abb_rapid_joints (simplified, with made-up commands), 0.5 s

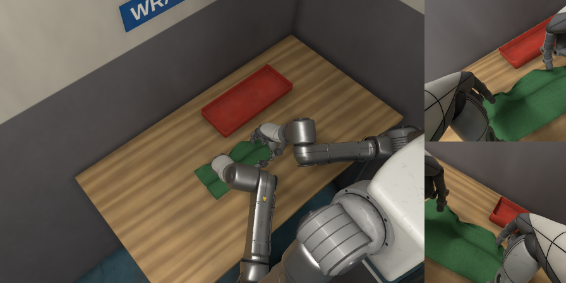R joints 22 13 -60 104 -3 -77 65, 518 48 56, -2 14 -99, 99 14 0, 48, tips 11 7 134, 17 95 136, 7 47 80, -11 43 72. L joints -1 23 -32 120 -2 -74 49, 497 198 55, 2 -14 -99, -99 -13 0, 47, tips 11 -7 134, 16 -94 136, 7 -47 80, -11 -43 71. Torso joints 845. Base. Camera -31 541 1269, 47 -25 -85, -51 -86 -3
T_ROB_R: MoveAbsJ [22.4,13.4,-60.0,103.9,-3.4,-77.2,65.0], v10, fine, tool0;
T_ROB_R: g_MoveTo 48.1;
T_ROB_R: Set_thumb [11.4,6.7,134.0];
T_ROB_R: Set_index [16.6,95.2,135.7];
T_ROB_R: Set_middle [6.8,47.0,80.1];
T_ROB_R: Set_ring [-10.5,43.4,71.8];
T_ROB_L: MoveAbsJ [-1.2,23.2,-31.5,119.8,-2.2,-74.1,49.2], v10, fine, tool0;
T_ROB_L: g_MoveTo 47.3;
T_ROB_L: Set_thumb [11.4,-7.0,134.0];
T_ROB_L: Set_index [16.3,-94.4,135.8];
T_ROB_L: Set_middle [6.5,-46.6,79.7];
T_ROB_L: Set_ring [-10.7,-43.4,71.4];
Set_torso [844.7];
Set_base [0.0,0.0,0.0];

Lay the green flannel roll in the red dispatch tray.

T_ROB_R: MoveAbsJ [21.7,12.9,-60.4,102.0,-4.4,-75.6,65.6], v20, fine, tool0;
T_ROB_R: g_MoveTo 48.0;
T_ROB_R: Set_thumb [11.6,6.8,134.1];
T_ROB_R: Set_index [16.7,95.6,135.1];
T_ROB_R: Set_middle [6.8,47.0,80.2];
T_ROB_R: Set_ring [-10.6,43.4,71.9];
T_ROB_L: MoveAbsJ [-1.8,22.8,-31.7,118.0,-3.1,-72.1,49.3], v20, fine, tool0;
T_ROB_L: g_MoveTo 47.4;
T_ROB_L: Set_thumb [11.7,-7.1,134.1];
T_ROB_L: Set_index [16.3,-94.3,135.8];
T_ROB_L: Set_middle [7.0,-47.1,79.3];
T_ROB_L: Set_ring [-10.7,-43.4,71.5];
Set_base [-0.1,-0.1,0.0];
